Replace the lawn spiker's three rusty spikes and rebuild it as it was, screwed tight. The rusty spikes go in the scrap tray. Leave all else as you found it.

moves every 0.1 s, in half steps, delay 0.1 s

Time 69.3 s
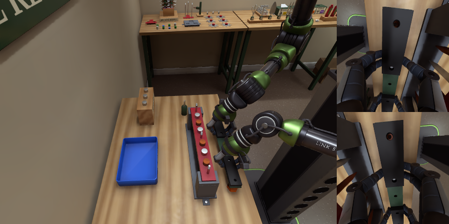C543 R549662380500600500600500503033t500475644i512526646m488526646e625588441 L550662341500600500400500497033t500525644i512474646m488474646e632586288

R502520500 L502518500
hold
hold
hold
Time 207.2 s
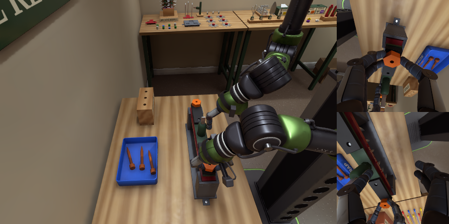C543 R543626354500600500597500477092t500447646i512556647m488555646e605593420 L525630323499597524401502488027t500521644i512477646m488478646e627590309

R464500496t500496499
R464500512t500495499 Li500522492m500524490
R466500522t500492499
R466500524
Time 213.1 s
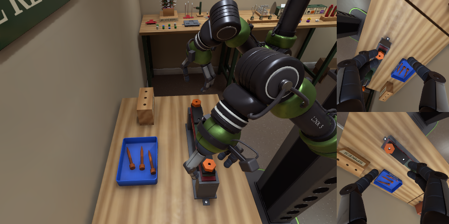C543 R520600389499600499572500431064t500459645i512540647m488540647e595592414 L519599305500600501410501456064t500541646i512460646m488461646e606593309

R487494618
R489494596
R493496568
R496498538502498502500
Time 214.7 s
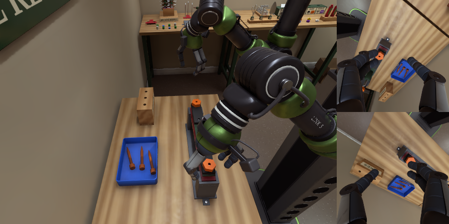C543 R516599414500600500566500425064t500459645i512540647m488540647e597592418 L519599304500600501410500455064t500541646i512460646m488461646e606593309

done
